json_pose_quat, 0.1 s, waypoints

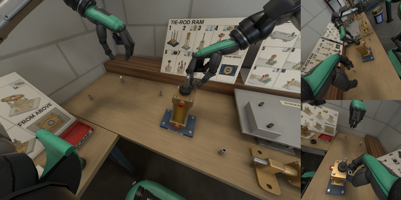R 469 20 1047, -32 8 -94, 25 97 0, 6, tips 16 36 124, 24 56 125, 6 59 125, -10 40 63, -21 39 57. L 437 290 1122, 1 -1 -100, -35 94 -1, 40, tips 15 -20 125, 23 -74 125, 6 -75 126, -10 -41 66, -22 -39 60. Base. Head 24 36. Camera 154 36 1255, 63 33 -71, 40 -91 -7
{"right": {"position": [0.469, 0.020, 1.047], "rotation": [0.167, -0.123, -0.978, -0.020], "gripper": 0.006, "thumb": [0.016, 0.036, 0.124], "index": [0.024, 0.056, 0.125], "middle": [0.006, 0.059, 0.125], "ring": [-0.010, 0.040, 0.063], "little": [-0.021, 0.039, 0.057]}, "left": {"position": [0.437, 0.290, 1.122], "rotation": [0.003, -0.178, 0.984, -0.003], "gripper": 0.040, "thumb": [0.015, -0.020, 0.125], "index": [0.023, -0.074, 0.125], "middle": [0.006, -0.075, 0.126], "ring": [-0.010, -0.041, 0.066], "little": [-0.022, -0.039, 0.060]}, "base": [0.000, 0.000, 0.000], "head": [0.420, 0.630]}

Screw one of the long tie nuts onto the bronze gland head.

{"right": {"position": [0.468, 0.020, 1.048], "rotation": [0.141, -0.526, -0.833, -0.095], "gripper": 0.000, "thumb": [0.017, 0.055, 0.117], "index": [0.022, 0.049, 0.122], "middle": [0.006, 0.048, 0.121], "ring": [-0.010, 0.040, 0.058], "little": [-0.020, 0.039, 0.055]}, "left": {"rotation": [0.003, -0.185, 0.983, -0.003], "thumb": [0.015, -0.019, 0.125], "index": [0.023, -0.074, 0.126], "little": [-0.022, -0.039, 0.059]}, "head": [0.420, 0.615]}
